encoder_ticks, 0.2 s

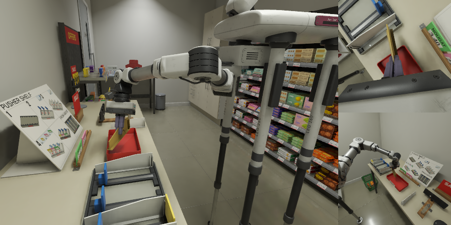R joints -57 108 98 111 -86 -90 54, 729 101 98, 11 37 -92, 95 -30 -1, 2. Torso joints 666. Base. Camera 655 819 404, -17 -94 -30, -98 17 3
1396,3277,3160,3314,1074,1024,2668,2,666,0,0,2048

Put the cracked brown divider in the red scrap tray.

1500,3251,3185,3268,1033,973,2468,0,666,0,0,2048
